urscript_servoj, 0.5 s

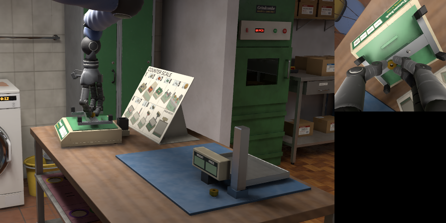R joints 81 9 -98 91 -81 -9 135, 694 128 118, 0 0 -100, 79 61 0, 12, tips 0 -18 175, 15 15 177, -15 19 178. Torso joints 901. Base. Camera 44 -1461 493, 53 82 -21, 85 -53 3
servoj([1.4137, 0.1537, -1.7169, 1.5966, -1.4081, -0.1623, 2.3591])
rq_move(234)
set_thumb([0.000, -0.018, 0.175])
set_index([0.015, 0.015, 0.177])
set_middle([-0.015, 0.019, 0.178])
set_torso([0.901])
set_base([0.000, 0.000, 0.0000])

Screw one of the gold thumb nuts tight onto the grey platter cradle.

servoj([1.3757, 0.1551, -1.6631, 1.5863, -1.4560, -0.1976, 2.9700])
rq_move(254)
set_thumb([0.000, -0.006, 0.171])
set_index([0.015, 0.008, 0.175])
set_middle([-0.015, 0.005, 0.173])
set_torso([0.900])
set_base([0.000, 0.000, 0.0001])
